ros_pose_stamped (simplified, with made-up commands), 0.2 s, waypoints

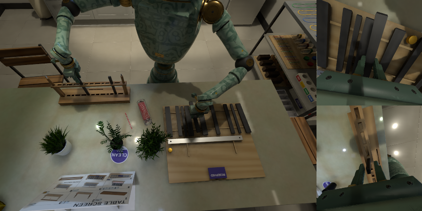R 480 -414 216, 2 0 -100, -92 -39 -2, 28. L 403 339 77, 0 -4 -100, -47 88 -3, 23. Base. Camera 899 243 1013, -46 -14 -88, -34 94 2
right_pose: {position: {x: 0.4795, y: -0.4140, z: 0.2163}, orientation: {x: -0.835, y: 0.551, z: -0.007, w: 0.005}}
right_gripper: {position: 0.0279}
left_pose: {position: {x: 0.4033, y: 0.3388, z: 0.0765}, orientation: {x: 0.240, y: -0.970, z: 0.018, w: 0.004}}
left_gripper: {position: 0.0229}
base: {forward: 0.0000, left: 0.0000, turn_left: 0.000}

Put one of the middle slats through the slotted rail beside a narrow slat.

right_pose: {position: {x: 0.4799, y: -0.4140, z: 0.2158}, orientation: {x: -0.835, y: 0.550, z: -0.008, w: 0.005}}
left_pose: {position: {x: 0.4125, y: 0.2868, z: 0.1059}, orientation: {x: 0.348, y: -0.932, z: 0.092, w: 0.032}}
left_gripper: {position: 0.0000}
base: {forward: 0.0001, left: -0.0002, turn_left: 0.000}
